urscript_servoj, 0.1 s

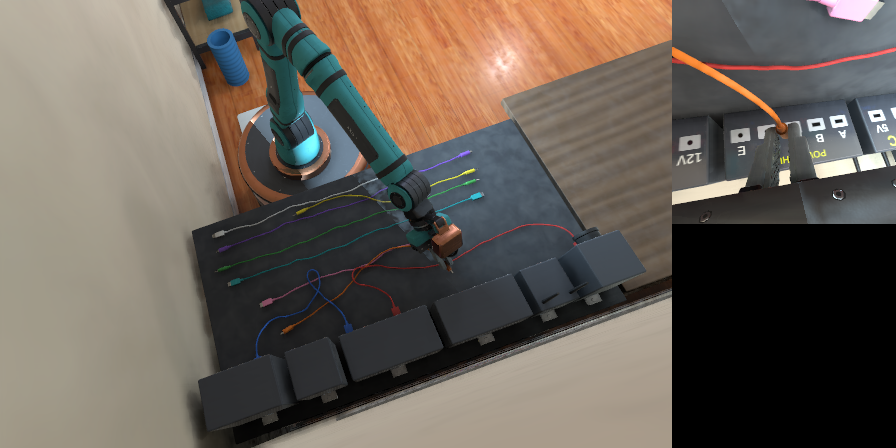R joints -41 7 110 -16 14 19, 676 506 72, 62 44 -65, -58 82 0, 10. Camera 1003 342 1133, -38 -11 -92, -3 99 -11
servoj([-0.7081, 0.1169, 1.9190, -0.2847, 0.2510, 0.3337])
rq_move(231)

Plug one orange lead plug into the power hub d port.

servoj([-0.7235, 0.1612, 1.8798, -0.6809, 0.3210, 0.8270])
rq_move(255)
